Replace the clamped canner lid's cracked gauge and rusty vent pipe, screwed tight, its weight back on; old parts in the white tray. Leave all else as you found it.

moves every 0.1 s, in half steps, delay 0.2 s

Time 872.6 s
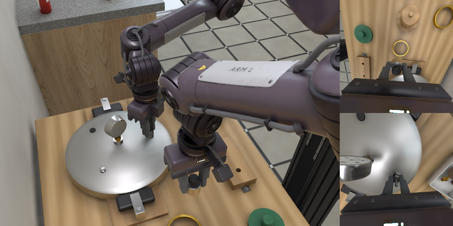C544 R482678413501600499551500586019e535605469 L509653351500600500407500464032e539542297

hold
hold
hold
Re481488508
Re467480514
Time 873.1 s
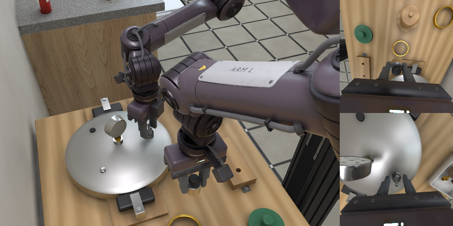C544 R482678412501600500552500586036e535605469 L509653351500600500407500463032e539542297

R501498502e463476515
Re465476514
Re466474512
R505480503e464474513
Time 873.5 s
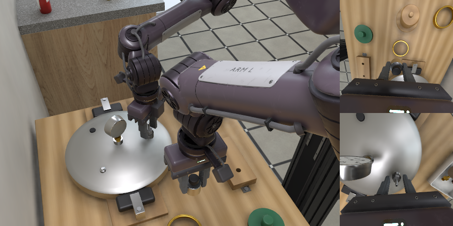C544 R482678412501600500552500586036e530602472 L509653351500600500407500463032e539542297

R499452504501500502500e464470511
R499438504499494502500e439442526 L498496513
R497436520501486502500e421416542 L490496530
R496444537500480500500e434418546 L483498542
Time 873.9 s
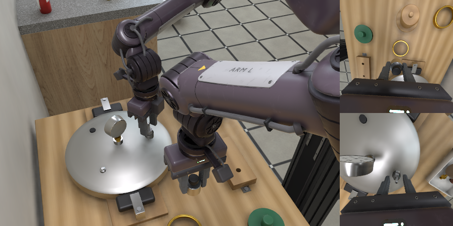C544 R482671412500600499551501586036e520593477 L509653351500600500407500463032e538542297

R493462562499464498500e459428558 L475496564
R488478589501444498500e474430574 L468494584
R486486602500434500500e483430578 L465496594
R484488603500432500500e495432576 L463496594
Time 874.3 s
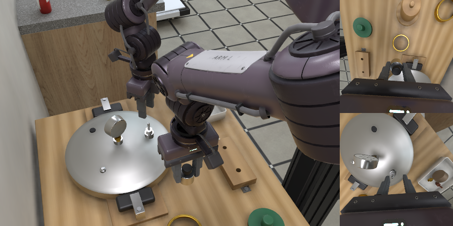C544 R480661422499600500530500595036e510577491 L504653362500600500407500463032e526544307

R485488600500432500500e503438568 L465496594
R485488600500432500500e514454563 L466496591
R485488600500432500500e522464560 L464496590
R485488598500432500500 L464496590
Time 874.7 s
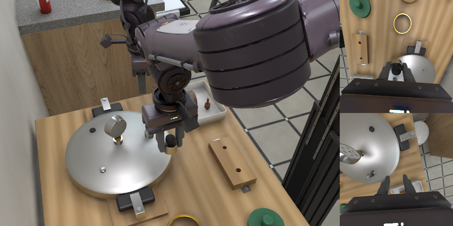C544 R476659445499600500479500598036e511563508 L495653383500600500407500463032e514547325

R486490594500434500500 L466496589
R486490587500438500500 L465496587
R491490569502452499500 L472496569
R494492545502468499500 L480496547
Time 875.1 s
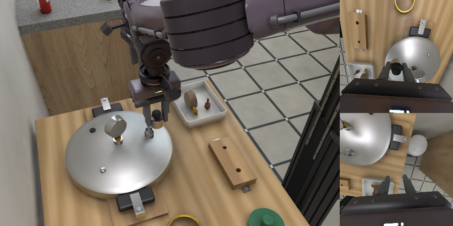C544 R473657467500600499434501575036e517557520 L487653403500600500407500463032e508549344

R499496519500484500500 L492498521
R502496501501494502500 L501498502
hold
R501498498
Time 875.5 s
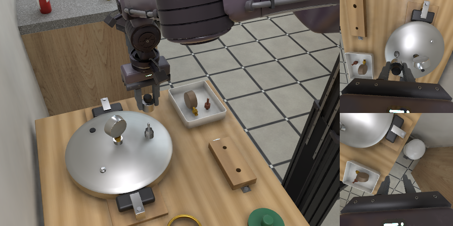C544 R471656476500600499420501559036e520555523 L483653413500600500407500463032e507550350

hold
hold
hold
R503498497
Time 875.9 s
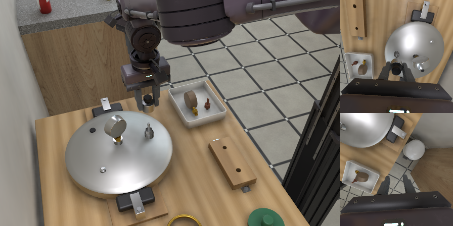C544 R471656475500600499419500559036e519555522 L483652412500600500407500463032e507550351

R505496494
hold
hold
hold
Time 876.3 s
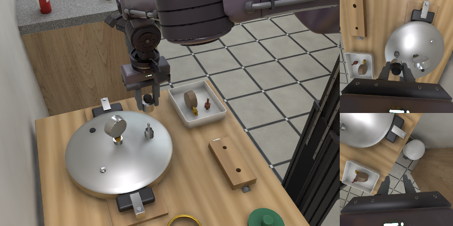C544 R471656475500600499419500559036e519555522 L483652412500600500407500463032e507550350

R502498499500500500540 L502518499
R504498499500500500540 L500538500
R503498497500500500540 L500548500
R501498498500500500540 L499548498
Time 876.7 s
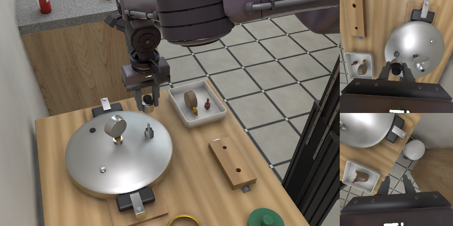C544 R471656475500600499419500559036e519555522 L483656412500600500407500464032e507553352

R501498498500500500538 L501542498
L501528498
L501520498
R504498499 L504520499
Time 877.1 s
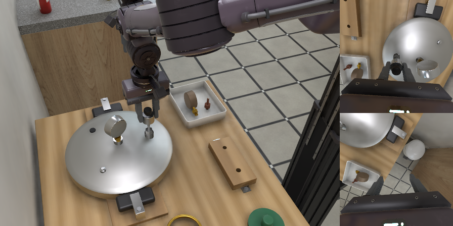C544 R471656475500600499419501559088e519555522 L482666413500600500407500464032e508558355

L502520499
L501520498
L503512497
hold
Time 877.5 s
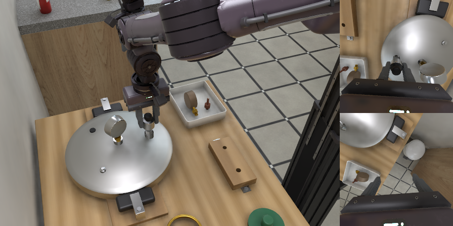C544 R471656475500600499419501559090e519555522 L482670413500600500407500464032e508560356

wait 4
R503496497
hold
hold
hold
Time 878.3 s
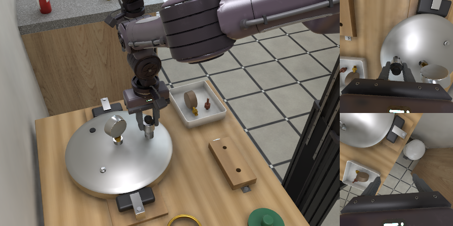C544 R471656475500600499419501559090e519555522 L482672413500600500407500464032e509561356

L502500499500500500529
hold
hold
R501500498
hold
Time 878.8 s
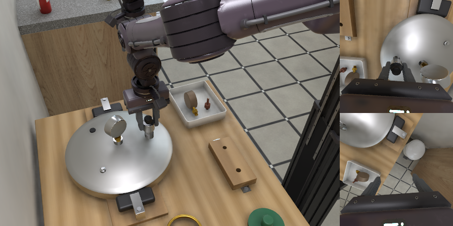C544 R471655475500600499419501559090e519555522 L482672413500600500407500463039e509561357

hold
L503482497
L503454497
L507428494
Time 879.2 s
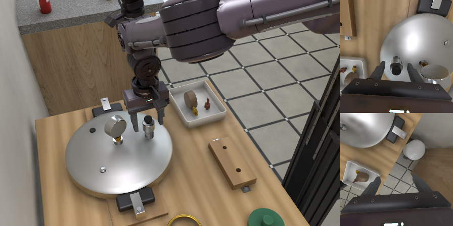C544 R471656475500600499419501559090e519555522 L482671413500600500407500464061e508561356

L515410487
L530414468e496444451
L549430448
L565444435500500500500
